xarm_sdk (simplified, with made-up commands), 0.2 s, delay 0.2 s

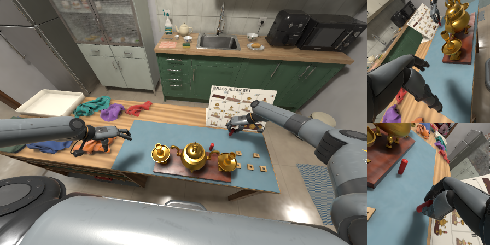R 606 -263 93, 0 0 -100, 24 97 0, 14, tips 17 29 123, 25 59 125, 6 61 124, -13 42 57. L 377 372 214, 1 0 -100, -70 72 0, 96, tips 16 13 122, 29 -106 123, 6 -106 125, -13 -40 66. Base. Camera 124 8 772, 60 7 -80, 11 -99 0
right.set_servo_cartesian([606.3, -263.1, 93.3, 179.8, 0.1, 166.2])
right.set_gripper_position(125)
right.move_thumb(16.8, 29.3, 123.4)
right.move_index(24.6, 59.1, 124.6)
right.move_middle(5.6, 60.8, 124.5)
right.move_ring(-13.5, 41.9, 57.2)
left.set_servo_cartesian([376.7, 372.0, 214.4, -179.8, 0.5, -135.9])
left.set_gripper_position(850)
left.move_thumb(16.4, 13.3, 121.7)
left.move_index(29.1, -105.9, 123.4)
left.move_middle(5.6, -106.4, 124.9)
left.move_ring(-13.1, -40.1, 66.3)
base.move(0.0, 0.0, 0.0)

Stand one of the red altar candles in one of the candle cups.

right.set_servo_cartesian([603.1, -262.0, 106.9, 179.8, 0.1, 167.2])
right.set_gripper_position(0)
right.move_thumb(17.9, 39.4, 121.1)
right.move_index(24.6, 53.4, 122.7)
right.move_middle(5.6, 55.9, 122.5)
right.move_ring(-13.2, 41.1, 57.6)
left.set_servo_cartesian([376.8, 371.9, 214.4, -179.8, 0.5, -135.9])
left.move_thumb(16.6, 13.3, 121.3)
left.move_index(29.5, -106.0, 123.3)
left.move_middle(5.6, -106.6, 124.9)
left.move_ring(-13.3, -40.1, 66.0)
